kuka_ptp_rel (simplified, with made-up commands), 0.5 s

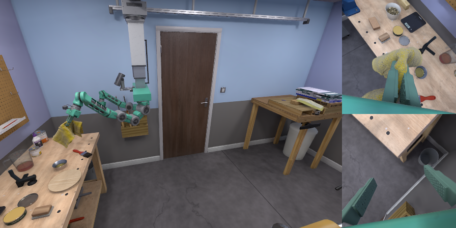R joints 6 0 87 40 141 150 -113, 540 -207 1239, 22 33 -92, 84 -54 1, 104. L joints 33 59 50 27 134 120 -36, 588 645 1470, 49 42 -77, 65 -76 0, 6. Torso joints 416. Base. Camera 69 1776 1989, -22 -89 -40, -97 24 0

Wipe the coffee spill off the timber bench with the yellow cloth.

L: GRIP(5.5)
